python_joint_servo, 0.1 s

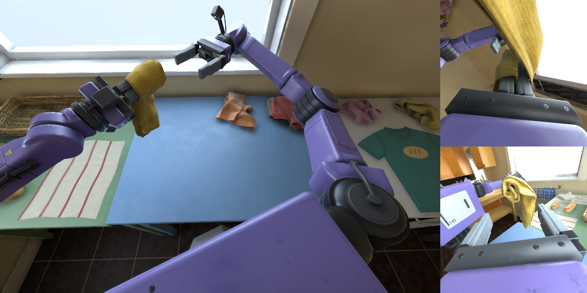R joints 78 38 116 62 125 115 -116, 548 -131 1170, -40 92 0, 92 40 0, 90. L joints 88 58 98 124 -86 -2 -37, 496 -7 1190, 40 -91 7, 72 36 59, 8. Torso joints 731. Base. Head -24 57. Camera 114 -28 1433, 49 -22 -84, -41 -91 0
right.servo_j([1.369, 0.667, 2.026, 1.075, 2.186, 2.013, -2.030])
right.gripper.move(0.090)
left.servo_j([1.531, 1.004, 1.705, 2.158, -1.504, -0.031, -0.647])
left.gripper.move(0.008)
torso.move(0.731)
base.move(0.000, 0.000, 0.000)
head.move(-0.419, 1.002)

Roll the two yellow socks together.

right.servo_j([1.365, 0.668, 2.029, 1.079, 2.185, 2.011, -2.030])
left.servo_j([1.584, 1.009, 1.646, 2.160, -1.747, 0.000, -0.887])
left.gripper.move(0.000)
torso.move(0.732)
